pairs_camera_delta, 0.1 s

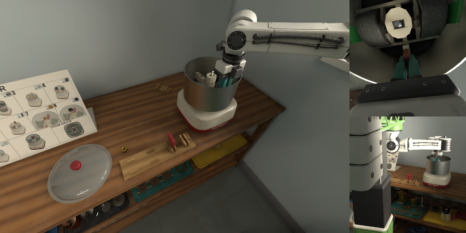R 194 -111 596, 0 65 76, 89 -34 30, 13. Base. Camera 1402, 0 -66 -75

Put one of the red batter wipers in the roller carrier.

position x=+0 y=+1 z=+1 grip=+15 | base forward=+0 left=+0 turn_left=+0.0
